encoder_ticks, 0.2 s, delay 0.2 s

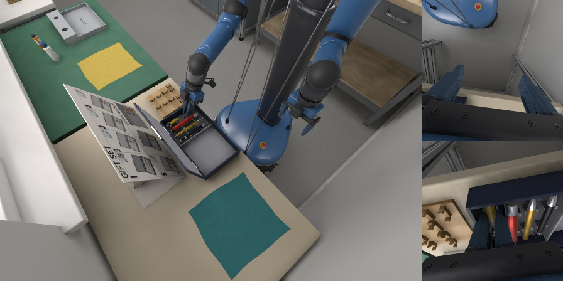R joints -25 1 93 -9 -74 25, 490 -64 32, 37 0 -93, 0 100 0, 13. L joints 21 -23 137 0 -114 -21, 265 286 141, 0 0 -100, 0 100 0, 94. Torso joints 753. Base. Camera 715 410 754, -26 -37 -89, -78 63 -3
1767,2056,3109,1945,1202,2337,13,2284,1788,3608,2048,748,1812,94,753,0,0,2048

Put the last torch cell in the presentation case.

1767,2057,3109,1945,1203,2337,28,2284,1788,3607,2048,748,1812,94,753,0,0,2048
